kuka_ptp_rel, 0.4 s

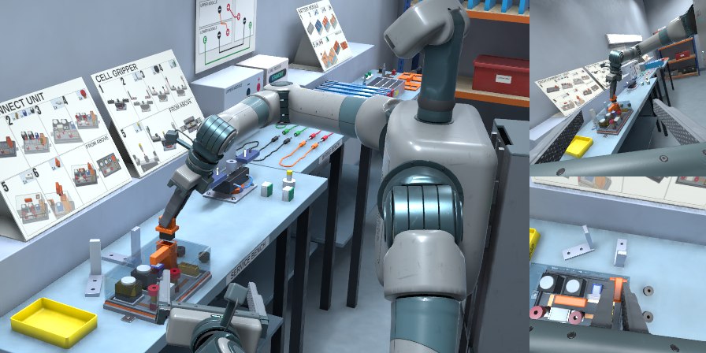R joints 82 47 -86 125 -124 93 92, 608 -239 143, 46 -12 -88, -26 -97 0, 13. L joints -7 39 32 129 -55 77 -56, 397 272 273, 26 -96 -7, -95 -25 -18, 128. Torso joints 743. Base. Camera 174 1310 868, 13 -93 -36, -99 -15 4

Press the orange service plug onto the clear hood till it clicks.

R: PTP_REL {A1 -1.05, A2 -0.14, A3 -0.47, A4 -0.46, A5 -1.29, A6 -0.70, A7 0.04}
R: GRIP(0.0)
